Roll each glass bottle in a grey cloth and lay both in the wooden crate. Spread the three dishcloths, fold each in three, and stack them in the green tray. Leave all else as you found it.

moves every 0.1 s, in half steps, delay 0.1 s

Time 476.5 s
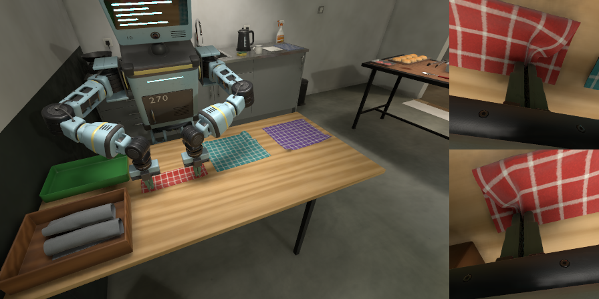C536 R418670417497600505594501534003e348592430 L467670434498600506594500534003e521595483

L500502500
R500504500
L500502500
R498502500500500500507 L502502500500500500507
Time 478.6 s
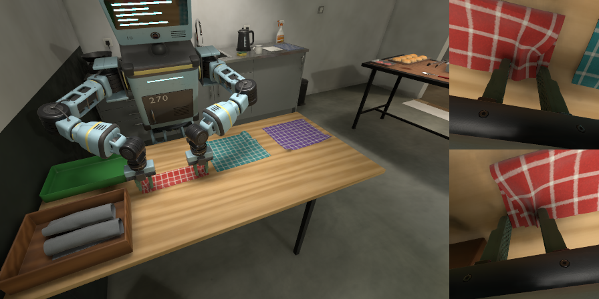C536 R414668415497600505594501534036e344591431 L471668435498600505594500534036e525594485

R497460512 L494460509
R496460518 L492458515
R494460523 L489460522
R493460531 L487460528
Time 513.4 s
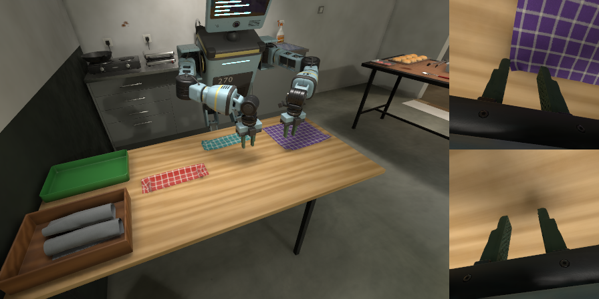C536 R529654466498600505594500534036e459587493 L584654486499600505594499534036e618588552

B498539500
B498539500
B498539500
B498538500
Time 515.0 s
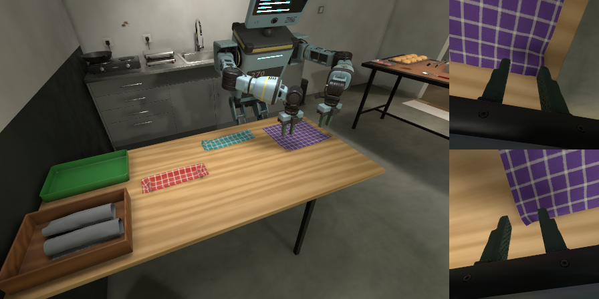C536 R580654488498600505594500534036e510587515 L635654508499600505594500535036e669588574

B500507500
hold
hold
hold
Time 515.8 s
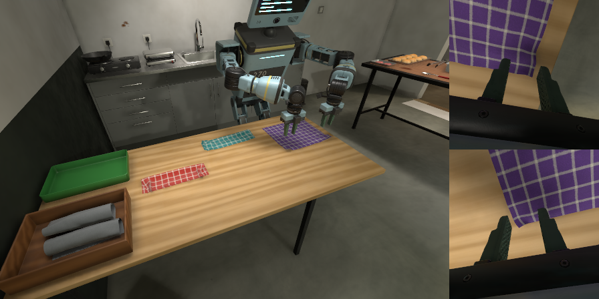C536 R583654490498600505594500534036e513587516 L637654509499600505594499535036e672588575

R506530485 L504530484
R507538481 L505538481
R507536479 L503538478
R507536479 L503536478
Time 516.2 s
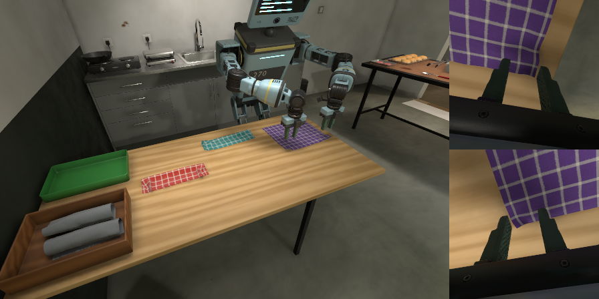C536 R584659487498600505594500534036e516590517 L638660506499600505594499535036e669591573

R507536481 L503536480498502501500
R503542486 L506540485
R504542491 L504542491
R501526494 L501526496
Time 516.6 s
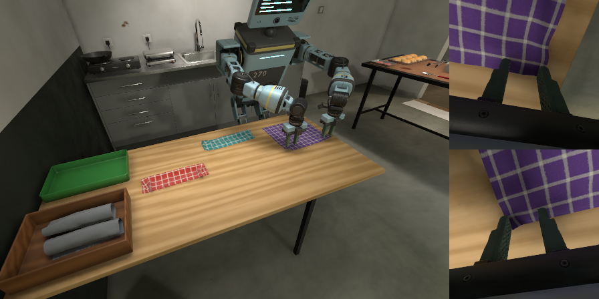C536 R585668483498600506594500534036e521595518 L639668502498600505594500534036e664596571

L499508498
R500498500498500500500
hold
hold
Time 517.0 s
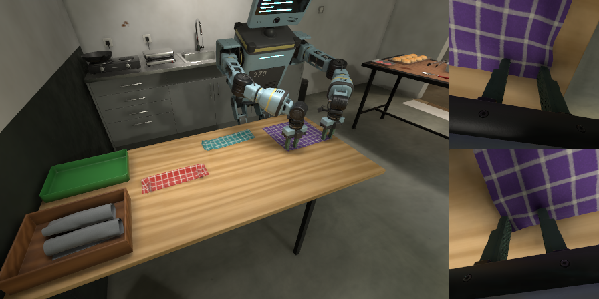C536 R586671482498600505594500534036e522597519 L639671501498600504594500534036e662598571

R500502500 L500502500
R500504500 L500504500
R500506502 L500506502
R500508502 L500508502
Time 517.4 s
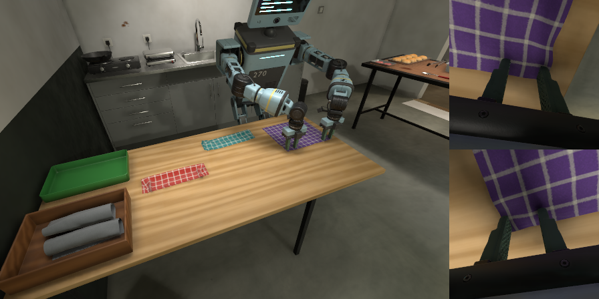C536 R586672482498600505594500534036e522597519 L639672501498600504594500534036e662598571

R500510500 L500510500
R500510500
R500512500500500500493 L500510502502500500493
R502512500 L498508500
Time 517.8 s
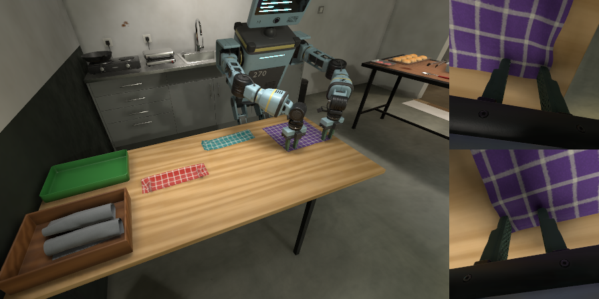C536 R586672483499600504594500534035e523598519 L639672501499600504594500534036e662598571

R502512500501500502494 L496508499501500502490
R504510501 L494510499
R504510501501500502493 L496508499500500500494
R505510503 L494508499
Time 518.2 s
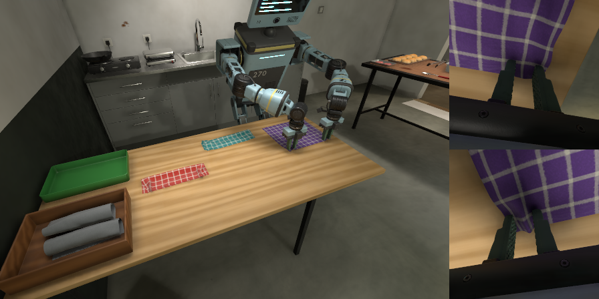C536 R587672483498600504594500534017e523598519 L638672501498600504594500534018e662598570

R503510503500500500494 L494508499502500500493
R506510501 L495508497
R504508501502500500495 L495508497501500502495
R505510503502500500495 L492508498500500502495
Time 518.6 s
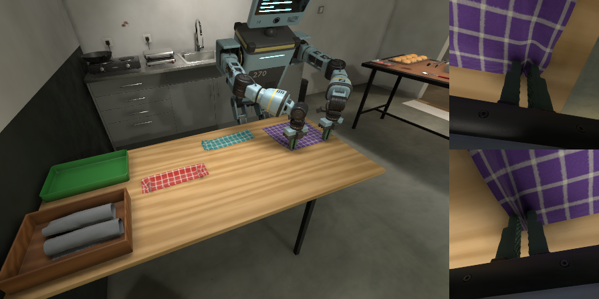C536 R588672483499600504594500534004e524598519 L637672501498600505594500534004e661598570

R505510503 L494508499
L494508499
hold
hold
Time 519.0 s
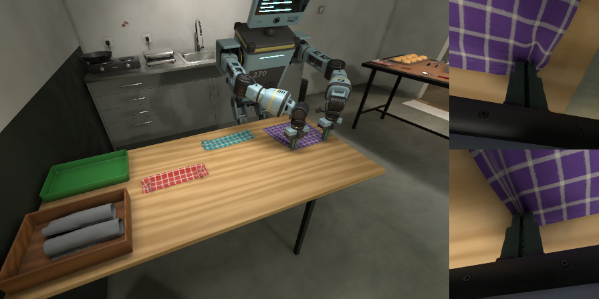C536 R589672483499600504594500534003e525598519 L636672500498600504594500534003e660598570

L498510500502500500500
hold
hold
R498492510 L496492509
R494476517 L492476517
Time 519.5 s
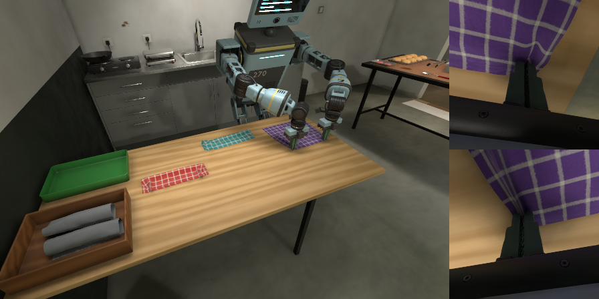C536 R589672484499600504594500534003e525598519 L636672500498600504594500534003e659598569

R491462520 L493464521
R491458522501500502500 L491462522
R490462524 L490464524
R492468523 L490468524
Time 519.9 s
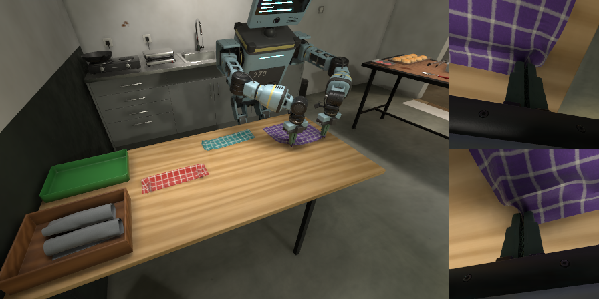C536 R587666488498600505594500534003e520594518 L634665504498600504594500534003e665594571

R492470525 L492470525502500500500
R490470526 L492470525
R490470526 L492470525
R490472524 L490470524
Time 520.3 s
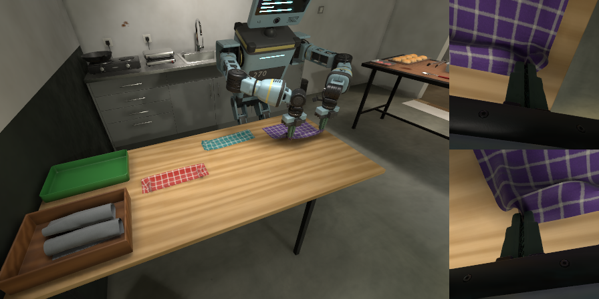C536 R585658493497600505594501534003e515590516 L632658510498600505594500534003e670591574

R492472525 L490472526
R492470527500500498500 L490472526
R491472529 L490472526
R489474528 L491472529
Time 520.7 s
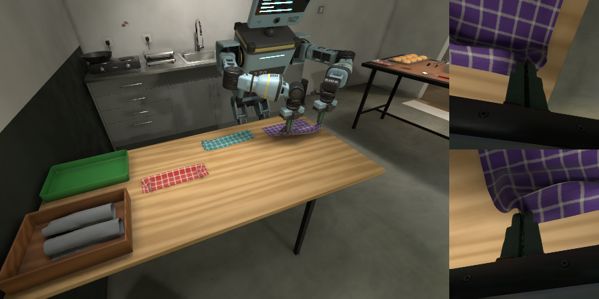C536 R583652499498600505594500534003e510586516 L630652515498600505594500534003e674587576

R491476529 L491476531
R491476529 L491476531
R491478531 L489478530
R489480530 L489480530
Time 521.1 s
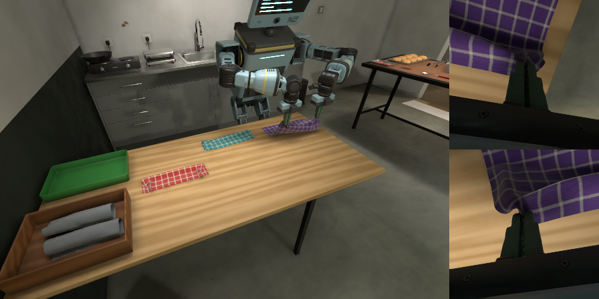C536 R581646505498600505594500534003e505583516 L628646522498600505594500534003e678583580

R489482530 L489484530
R489486530 L489486530
R489492530 L489490530
R489496530 L488494532
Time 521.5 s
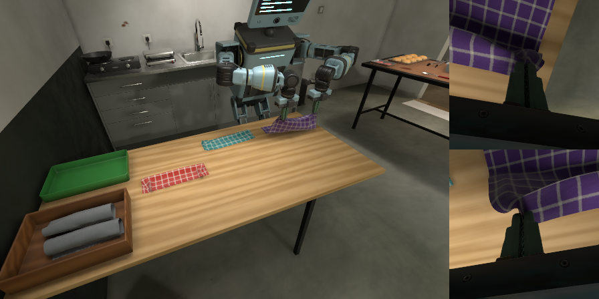C536 R578642511498600505594500534003e502582516 L626642528498600505594500534003e680582581

R490498533 L488498532
R490500533e487492501 L489502530
R489506528 L489506530
R490508526 L489510528
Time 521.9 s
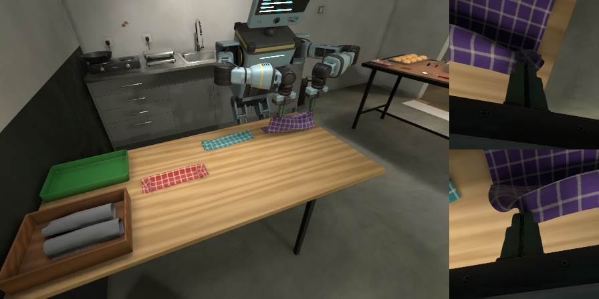C536 R576642518498600505594500534003e500581516 L623642535498600505594500534003e682582583

R490512526 L492512527e505498505
R492512525 L492510525
R494508515 L494506515
R499504506502500500500
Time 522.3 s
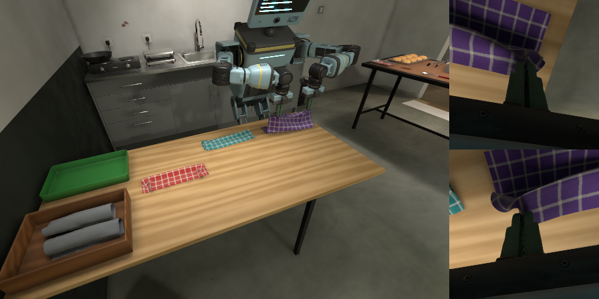C536 R574644524498600505594500534003e498581516 L621644540498600505594500534003e684582585

hold
R500500500
hold
hold
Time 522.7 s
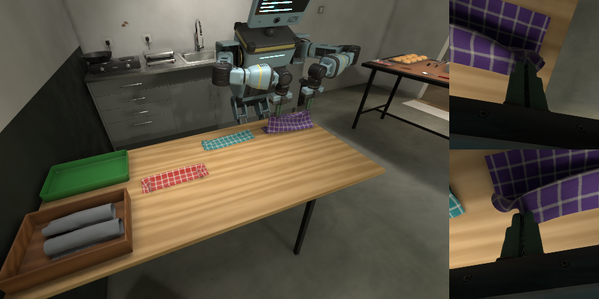C536 R574644524498600506594500534003e498582516 L621644541498600505594500534003e684582585

hold
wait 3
R497502505 L498494508
R495504511 L496488516
R494504515 L496484518
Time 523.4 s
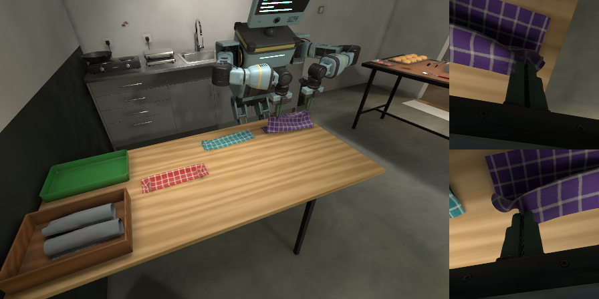C536 R573644525498600506594500534003e498582516 L621644542498600505594500534003e684582585

R494502515 L494486517
R494504515 L494492517
R495506513 L493496519
R495506513 L493498519
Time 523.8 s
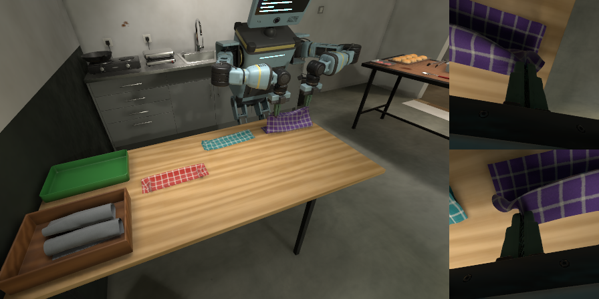C536 R572645528498600506594500534003e497582516 L619641545498600505594501534003e685581586

R495504513 L494500517
R496504509 L495500511
L499500504
R500500500
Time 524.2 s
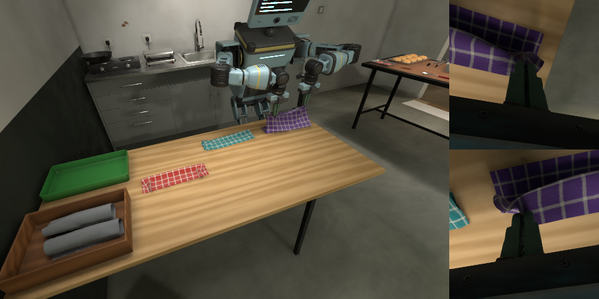C536 R571646530498600506594500534003e496583516 L618641549498600505594501534003e685581587

hold
hold
hold
R499500506 L496502507
R495502513 L494504515
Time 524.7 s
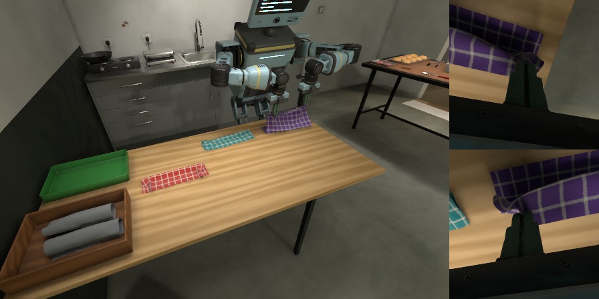C536 R571646531498600506594500534003e496583516 L618641549498600505594501534003e686581587

R494504517 L493504519
R494504517 L493504519
R494504517 L494506517
R494504517 L494508517
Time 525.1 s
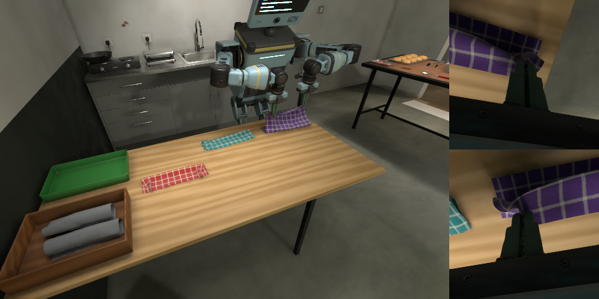C536 R570647534498600506594500534003e495583516 L617642552498600505594501534003e686581587

R494508515 L495514513
R495512513 L495520511
R495516513 L496524509
R495514513 L498524508
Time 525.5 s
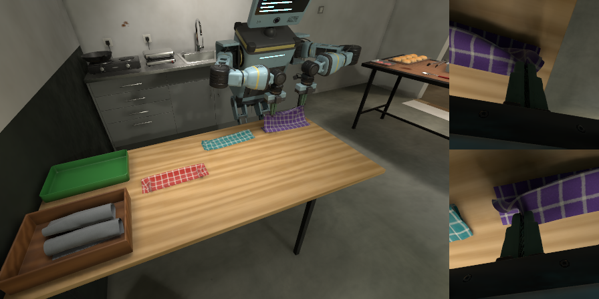C536 R569648537498600506594500534003e495585516 L616645555498600505594501534003e686583588

R498508508 L499516506
R500502502
hold
hold
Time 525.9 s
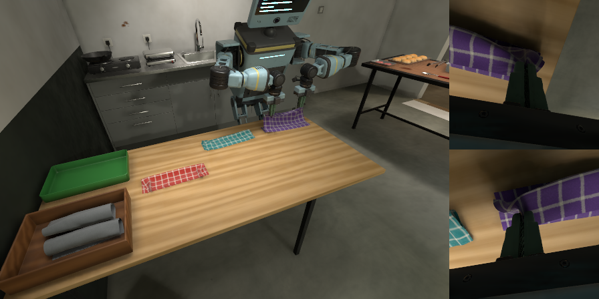C536 R568650539498600506594500534003e495586516 L616648557498600505594501534003e686585588

hold
R499510498500502500500 L499512494500502500500
R497520497500506500500 L501524488500506500500
R497524497500508500500 L501528486500508500500
R497522495500506500500 L501526486500506500500
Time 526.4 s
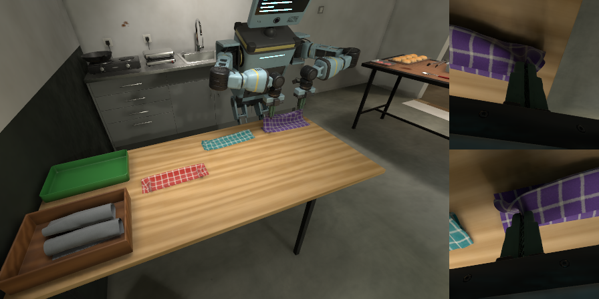C536 R568653538498600506595500532003e494587517 L616651555498600505595501531003e686586587

R499520494 L501524488e492506492
R502518492500502500500e504502499 L503522486
R502518492 L506520485
R502516490 L506520485
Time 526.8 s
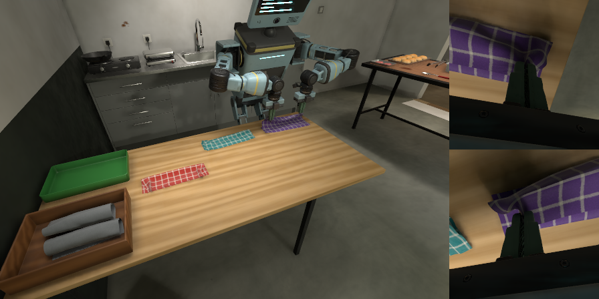C536 R568657537498600506596500529003e494589517 L616656552498600505596500530003e684588586

R503516488 L506520485
R505516489 L506518485
R505516489 L506518485
R505516489 L506518485
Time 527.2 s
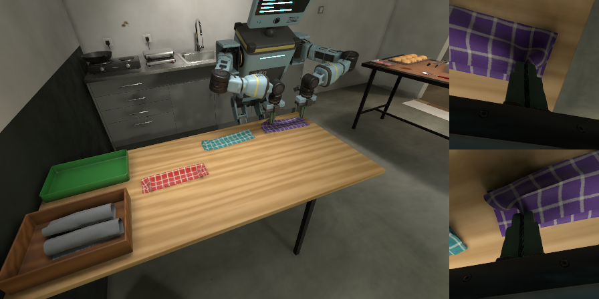C536 R568661535498600506596500529003e495590517 L617660549498600505596500530003e684591585

R505516487 L506516485
R504516484 L506516483
R504516484 L506516483
R506516485 L506518483
